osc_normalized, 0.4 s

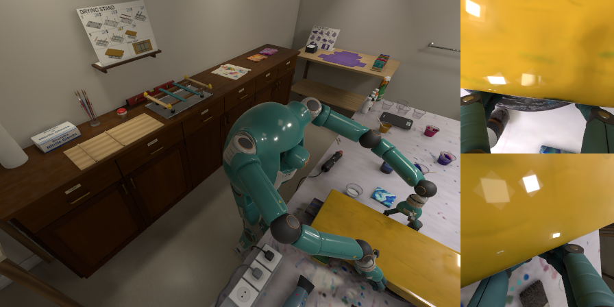R 643 -80 52, 47 24 -85, 87 1 49, 0, tips 0 -5 144, 12 5 146, -12 4 146. L 606 248 58, 5 -19 -98, -97 -24 0, 110, tips 0 63 147, 12 -64 148, -12 -65 147. Base. Camera 483 -699 1007, -55 50 -67, 67 74 0

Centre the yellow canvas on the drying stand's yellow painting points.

[0.000, -0.003, 0.000, 0.000, 0.000, 0.000, 1.00, 0.000, 0.000, 0.000, 0.000, 0.000, 0.000, 0.000, 0.000, 0.000, -0.004, 0.003, -0.001, 0.000, 0.000, 0.000, -0.85, 0.000, 0.000, 0.000, 0.000, 0.000, 0.000, 0.000, 0.000, 0.000, 0.000, 0.000, 0.000]
